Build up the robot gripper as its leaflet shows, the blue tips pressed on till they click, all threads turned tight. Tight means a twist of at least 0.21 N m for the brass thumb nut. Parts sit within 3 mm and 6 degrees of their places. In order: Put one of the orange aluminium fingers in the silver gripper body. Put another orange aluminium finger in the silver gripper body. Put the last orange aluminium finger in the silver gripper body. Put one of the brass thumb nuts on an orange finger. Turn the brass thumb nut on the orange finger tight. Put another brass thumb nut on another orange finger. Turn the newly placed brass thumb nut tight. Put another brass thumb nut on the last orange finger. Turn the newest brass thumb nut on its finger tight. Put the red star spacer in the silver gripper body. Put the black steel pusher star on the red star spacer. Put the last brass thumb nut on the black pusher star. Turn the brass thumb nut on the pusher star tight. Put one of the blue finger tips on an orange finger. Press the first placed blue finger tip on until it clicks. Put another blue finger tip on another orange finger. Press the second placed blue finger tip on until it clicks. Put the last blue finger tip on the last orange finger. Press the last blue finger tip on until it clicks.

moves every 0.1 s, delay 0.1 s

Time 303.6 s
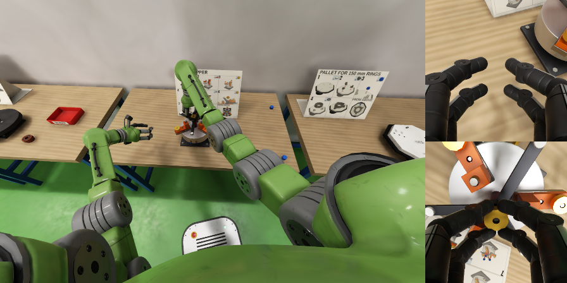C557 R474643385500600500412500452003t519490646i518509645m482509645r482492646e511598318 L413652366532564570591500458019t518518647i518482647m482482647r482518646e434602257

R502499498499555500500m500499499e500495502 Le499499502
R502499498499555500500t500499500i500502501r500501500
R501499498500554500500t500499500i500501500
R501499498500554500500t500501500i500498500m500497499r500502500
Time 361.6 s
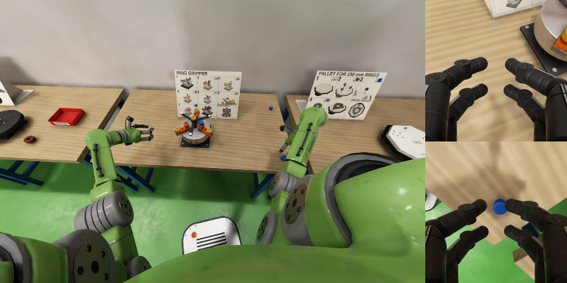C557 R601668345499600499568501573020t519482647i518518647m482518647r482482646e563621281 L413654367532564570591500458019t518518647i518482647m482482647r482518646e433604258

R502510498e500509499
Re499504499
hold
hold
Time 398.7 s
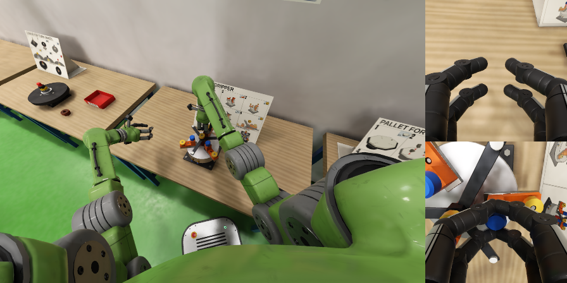C557 R492646365500600500539500592000t519497645i518503644m482503645r482496645e525601297 L413652367532564570591500458019t518518647i518482647m482482647r482518646e434602258

R501497498t499524484i500466475m500465474r500535474
R501497498t499520488i500471481m500470480r500529481
Rt499523485i500467476m500467476r500532477
Rt499526483i500464473m500463472r500536473
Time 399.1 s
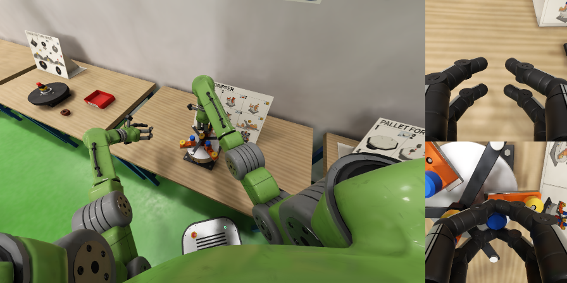C557 R492646364500600500539500592000t519496645i518504645m482503645r482496645e525601296 L413652367532564570591500458019t518518647i518482647m482482647r482518646e434602258

Rt500526482i500463471m500462470r500537471
hold
R501499499t499518488i500473481m500472480r500527481
Rt499501497i500494495m500493494r500506495
R501500499t499489501i500511501m500511501r500488502
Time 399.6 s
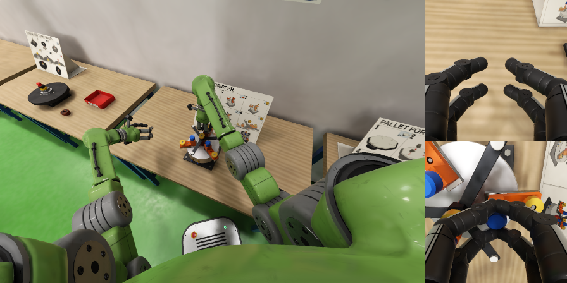C557 R492645364500600500539500592000t519496645i518504645m482503645r482498644e525601296 L413652367532564570591500458019t518518647i518482647m482482647r482518646e434602258

R501500499t500488502i500512502m500512502r500486503
Rt500491502i500513503m500513503
R501498499m500508501r500492502
R501489501500500502500i500503500m500503500r500497500
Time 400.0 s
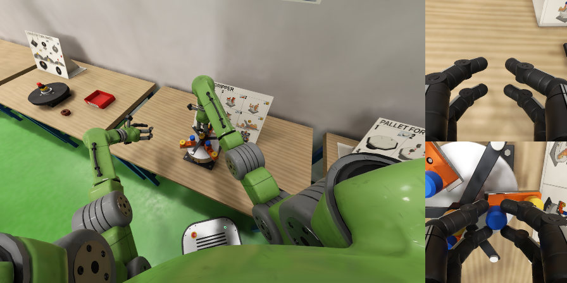C557 R492646365500600500539500592014t519484646i518515646m482514647r482486646e525601297 L413652367532564570591500458019t518518647i518482647m482482647r482518646e434602258

R501481504501500504500t500498500i500502500m500503500r500497500
R501483511504501508500t500492500i500507500m500507500r500492500
R501489518506501513500t500487500i500512500m500512500r500487500
R501493521507501516500t500484500i500516500m500516500r500484500
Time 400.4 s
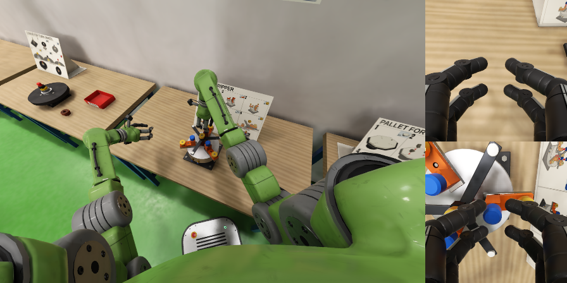C557 R492640367494600503539500592023t519480647i518519647m482520647r482480647e527599298 L413652367532564570591500458019t518518647i518482647m482482647r482518646e434602258

R501494522508501517500t500486500i500515500m500515500r500486500
R501494522508501517500t500492500
R501494522508501517500
R500494522508501517500
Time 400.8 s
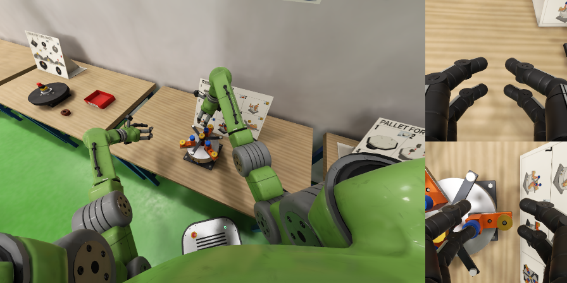C557 R491637377470595513540500591057t519463647i518536647m482536647r482464647e532603299 L413652367532564570591500458019t518518647i518482647m482482647r482518646e434602258

R500495522508502517500
R501495522508502517500
R501495521508501517500
R500494520508501516500
